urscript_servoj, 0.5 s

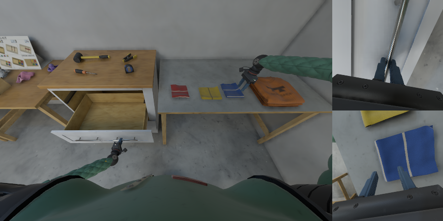R joints 94 60 -118 76 108 -70 -81, 814 -600 887, -9 14 -99, 100 1 -9, 50. L joints -5 51 -51 91 -72 -40 38, 537 419 489, 93 1 -38, -38 0 -93, 12. Torso joints 734. Base. Head 0 53. Camera 134 -1 1485, 60 0 -80, 0 -100 0
servoj([1.6427, 1.0534, -2.0573, 1.3182, 1.8892, -1.2228, -1.4097]) # right
rq_move(140) # right
servoj([-0.0934, 0.8831, -0.8946, 1.5852, -1.2630, -0.7027, 0.6591]) # left
rq_move(227) # left
set_torso([0.734])
set_base([0.000, 0.000, 0.0000])
set_head([0.0001, 0.9192])

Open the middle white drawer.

servoj([1.6432, 1.0541, -2.0574, 1.3191, 1.8887, -1.2228, -1.4093]) # right
servoj([-0.1465, 0.9066, -0.9025, 1.6224, -1.2931, -0.7478, 0.6820]) # left
rq_move(236) # left
set_base([0.000, 0.000, -0.0002])
set_head([-0.0013, 0.9187])
